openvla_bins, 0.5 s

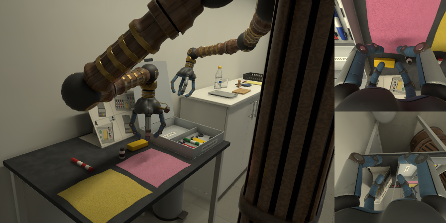R 91 -127 1690, -31 95 -4, 16 1 -99, 69, tips 0 -44 179, 45 0 179, 0 44 179, -44 0 178. L -92 105 1151, -5 95 30, 11 30 -95, 56, tips 0 38 179, 37 0 179, 0 -38 179, -38 0 178. Base. Camera 560, 6 -95 -30

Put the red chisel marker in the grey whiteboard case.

128 128 128 128 128 128 90 128 128 128 128 128 128 128 128 128 128 128 128 43 135 91 129 125 127 74 128 128 128 128 128 128 128 128 128 128 128 128 128 128 128
